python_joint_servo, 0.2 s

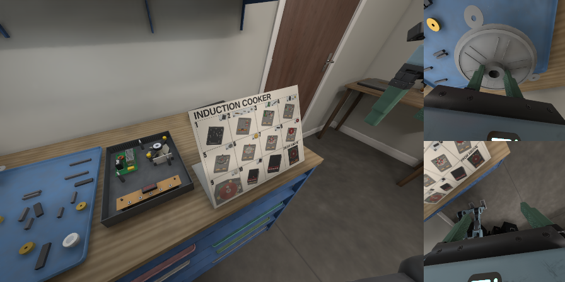R joints 25 128 18 103 130 -92 21, 402 -420 1155, 0 0 -100, 0 -100 0, 110. L joints 118 72 -82 46 -86 84 -42, 511 709 951, 25 -6 -97, 26 97 0, 42. Torso joints 391. Base. Camera 204 -11 1303, 75 -10 -65, -13 -99 0
right.servo_j([0.432, 2.235, 0.307, 1.798, 2.266, -1.609, 0.368])
right.gripper.move(0.110)
left.servo_j([2.053, 1.253, -1.423, 0.795, -1.499, 1.471, -0.728])
left.gripper.move(0.042)
torso.move(0.391)
base.move(0.000, 0.000, 0.000)

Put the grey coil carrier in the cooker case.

left.servo_j([2.032, 1.294, -1.408, 1.013, -1.485, 1.475, -0.653])
left.gripper.move(0.032)
